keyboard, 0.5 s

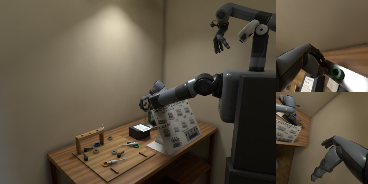R 540 12 1251, 36 92 -18, -11 23 97, 96, tips 17 -13 122, 29 106 123, 6 107 125, -18 107 121. L 59 483 1500, -1 100 0, 97 1 -23, 22, tips 17 -27 123, 25 -67 125, 6 -65 125, -13 -40 65. Base. Camera 653, 0 23 97, 100 1 0

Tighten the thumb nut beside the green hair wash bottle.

L> a1 f1 e22 x16 thumb 0 -2 0 index 0 2 -1 middle 0 4 -1 ring 0 0 -4
